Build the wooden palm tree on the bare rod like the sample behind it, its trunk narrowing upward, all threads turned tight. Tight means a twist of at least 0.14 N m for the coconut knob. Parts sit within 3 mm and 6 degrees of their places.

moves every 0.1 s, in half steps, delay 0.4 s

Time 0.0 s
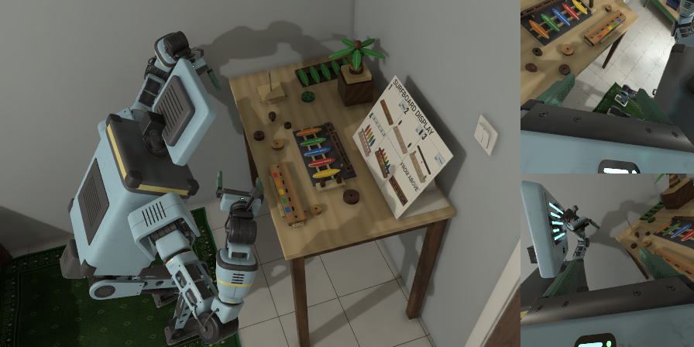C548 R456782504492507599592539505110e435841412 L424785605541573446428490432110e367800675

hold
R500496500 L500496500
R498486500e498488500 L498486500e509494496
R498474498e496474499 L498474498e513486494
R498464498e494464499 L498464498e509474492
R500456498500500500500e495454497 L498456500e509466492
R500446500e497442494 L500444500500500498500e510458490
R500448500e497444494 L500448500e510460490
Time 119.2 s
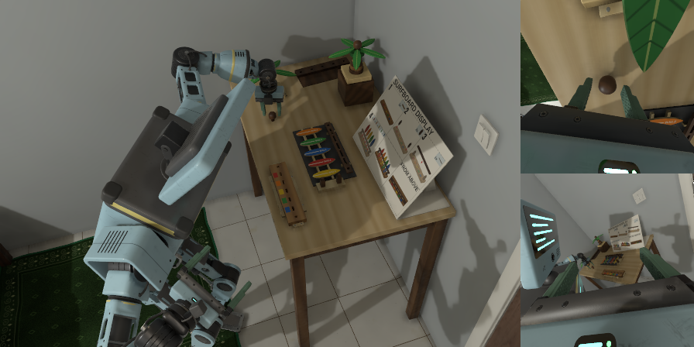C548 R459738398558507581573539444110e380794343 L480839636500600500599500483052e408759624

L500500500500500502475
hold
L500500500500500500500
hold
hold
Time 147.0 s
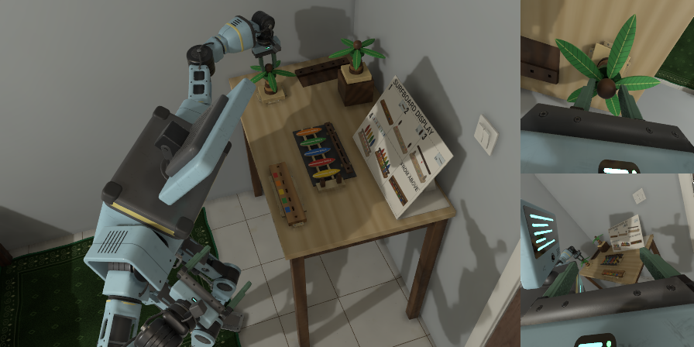C548 R459738398558507581573539444110e380794343 L479811678500600500410500457042e422760626

L500500500500388500500e498500500
L498500500498388500500
L500500500498388500500
L500500500498388502500
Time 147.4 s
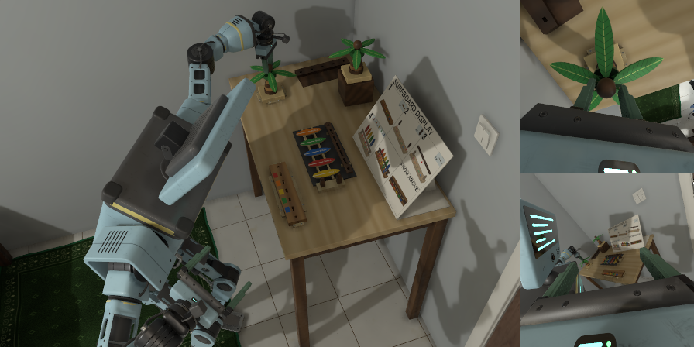C548 R459738398558507581573539444110e380794343 L479811677500600500470500405042e422758626

L500500500500388500500e502496502
L500500500500388500500
L500500500498388500500
L500500500498388500500e504492499
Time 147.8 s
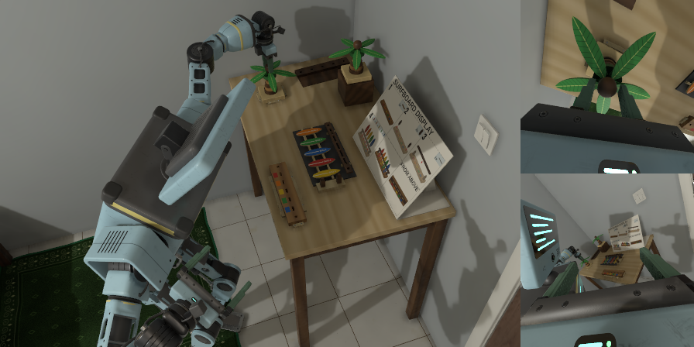C548 R459738398558507581573539444110e380794343 L479811678500600500550500413042e422757626

L500500500498388500500
L500500500498396500500
L500500500500434502500
L500500500500476502500
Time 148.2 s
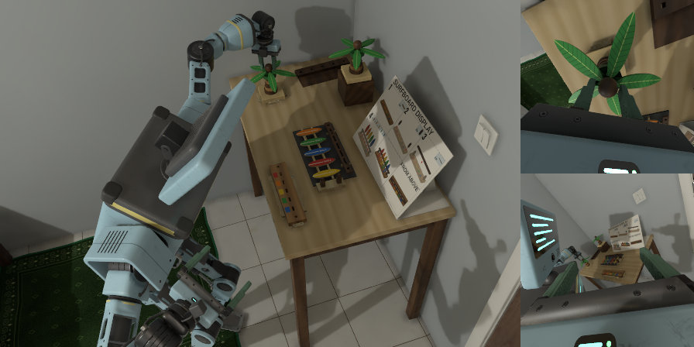C548 R459738398558507581573539444110e380794343 L479811678500600500598500478042e422755625

L500500500500496500500
hold
hold
L500500500500546500485e498512502
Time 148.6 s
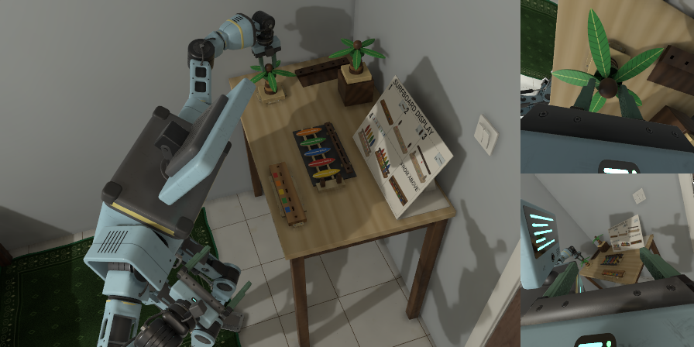C548 R459738398558507581573539444110e380794343 L479811677499600500593500537042e423753625

L500500502500590500500
L501500504502606500500
L501500504502608500500
L500500502502608498500e496512503
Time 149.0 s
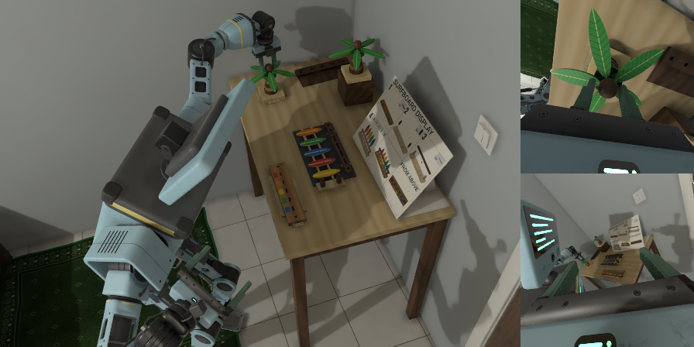C548 R459738398558507581573539444110e380794343 L479811678500600500594500534042e423753625

L500500500500608498495
L500500500500608500500
L500500500502608500500e498508502
L500500500502610498500
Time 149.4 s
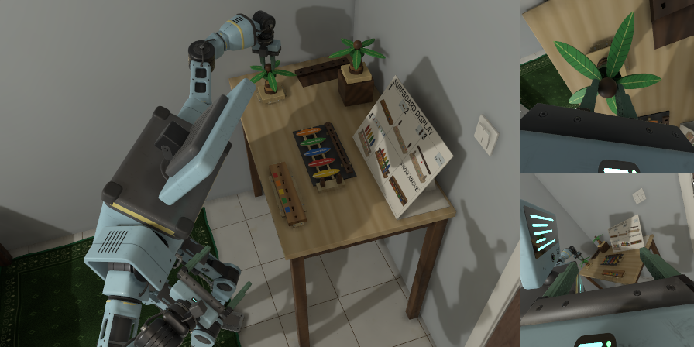C548 R459738398558507581573539444110e380794343 L479811678499600500591501458030e423755625

L500500500502608498500
L500500502500596500500
L500500502500584500500e500508500
L500500500502574500500
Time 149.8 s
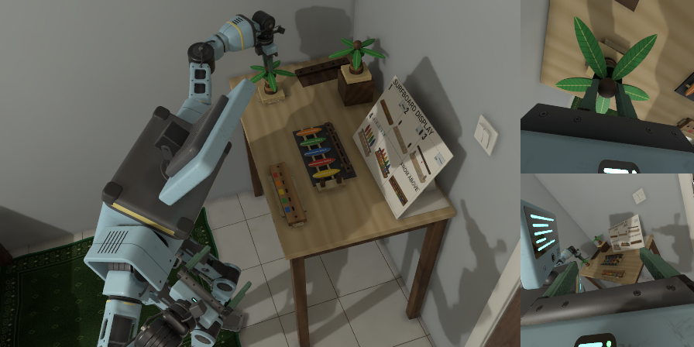C548 R459738398558507581573539444110e380794343 L479811678500600500534500406030e423757626

L500500500502566500500
L500500500500552500500
L500500500500542500500
L500500500502532500500
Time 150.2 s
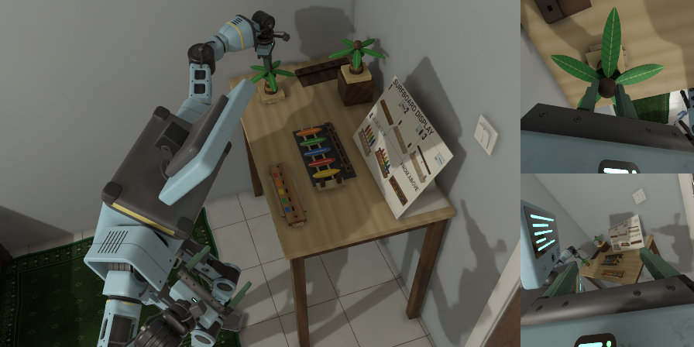C548 R459738398558507581573539444110e380794343 L479811678500600500467500406030e423759626

L500500500500522500500e496508499
L500500500500512500500
hold
hold
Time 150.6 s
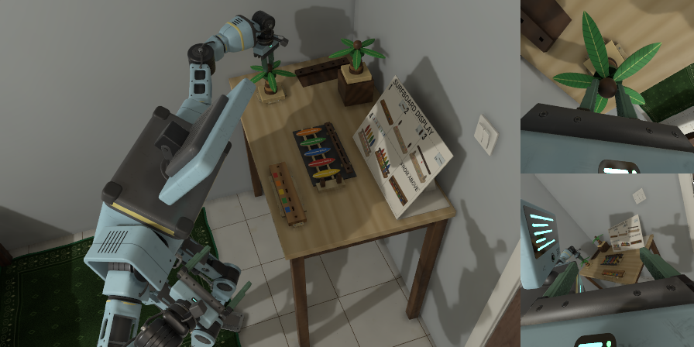C548 R459738398558507581573539444110e380794343 L479811678500600500435500424030e423759626

L500500500500516498500
L500500500500530498500
L500500500500532500500
L500500500502526500500
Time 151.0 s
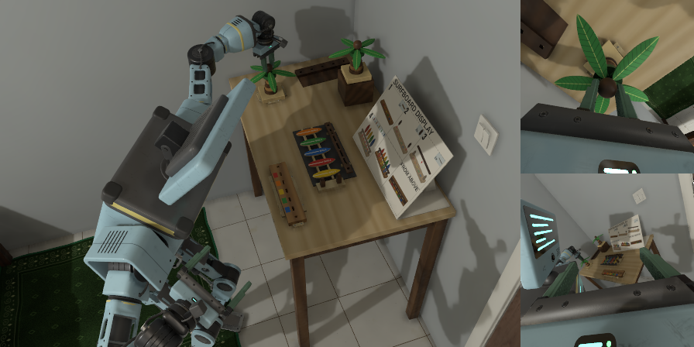C548 R459738398558507581573539444110e380794343 L479811678500600500430500428030e423760626

L500500500502516500500
hold
hold
L500500500500502500530
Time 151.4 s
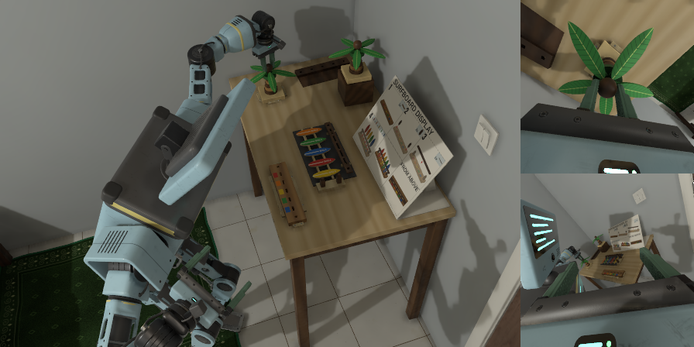C548 R459738398558507581573539444110e380794343 L479811678500600500419500442030e423760626

hold
hold
hold
L500494500
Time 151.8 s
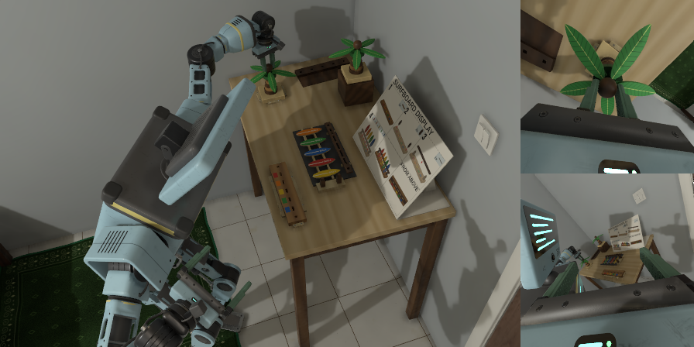C548 R459738398558507581573539444110e380794343 L479811678500600500416500445030e422760626

L500466500
L495436497
L482422477e477480496
L465426454
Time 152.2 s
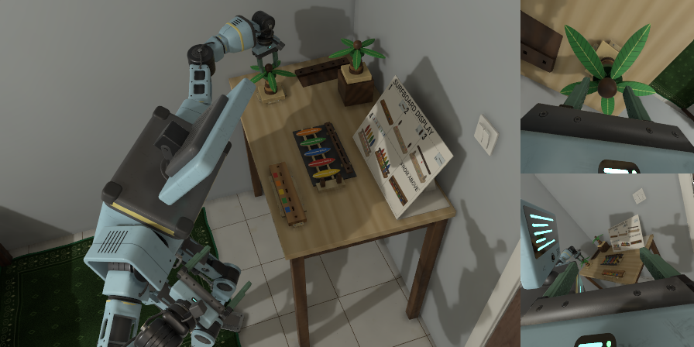C548 R459738398558507581573539444110e380794343 L479811678500600500416500446060e422760626

L452444436
L446462427
L451474430
L459478444
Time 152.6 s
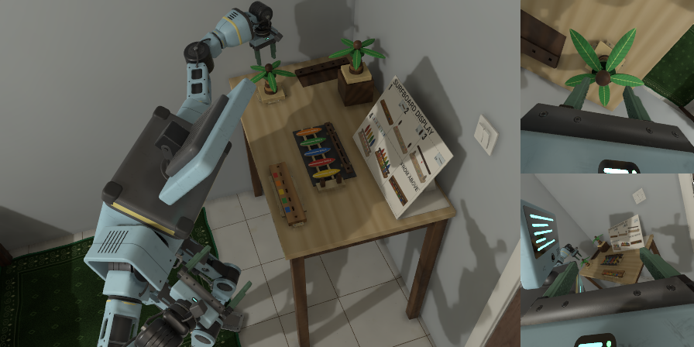C548 R460738398558507581573539444110e380794343 L477798675500600500416500446060e421756625

L478488467
hold
hold
L500500500498500500500
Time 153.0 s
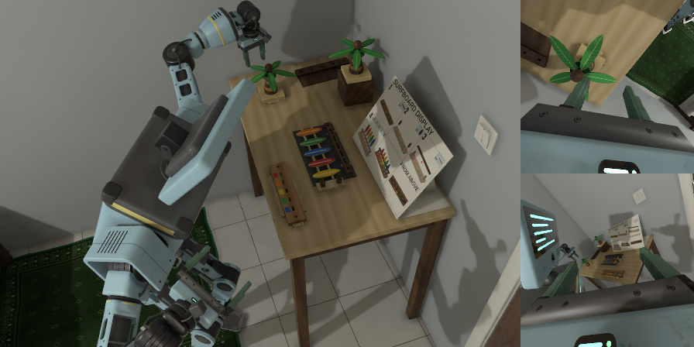C548 R459738398558507581573539444110e380794343 L467790660500600501416501446060e404752621

hold
hold
hold
hold
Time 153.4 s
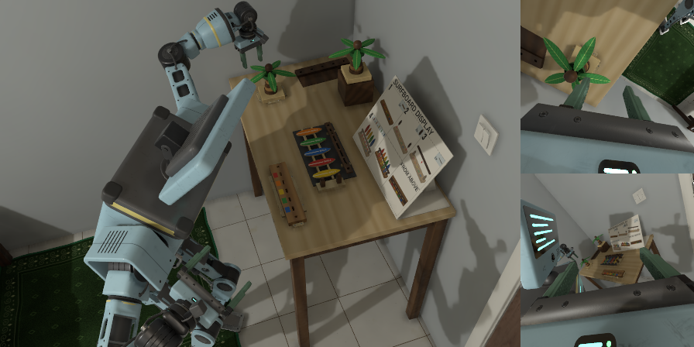C548 R459738398558507581573539444110e380794343 L465789657500600501416500446060e400751620

hold
hold
hold
hold
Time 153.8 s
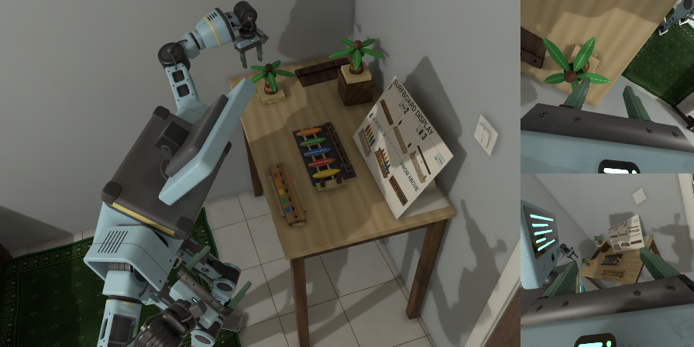C548 R459738398558507581573539444110e380794343 L465789657500600500416500446060e400751620

hold
hold
hold
hold
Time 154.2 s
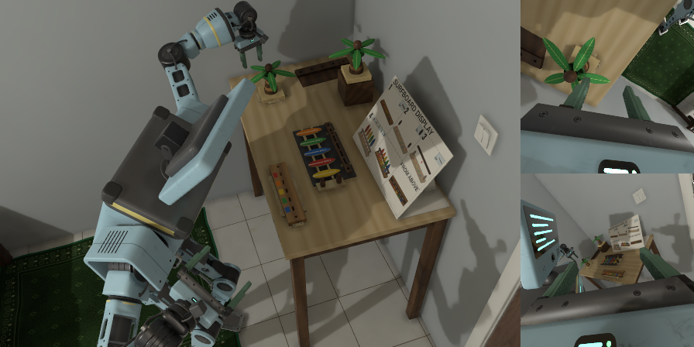C548 R459738398558507581573539444110e380794343 L465789657500600500416500446060e400751620

done
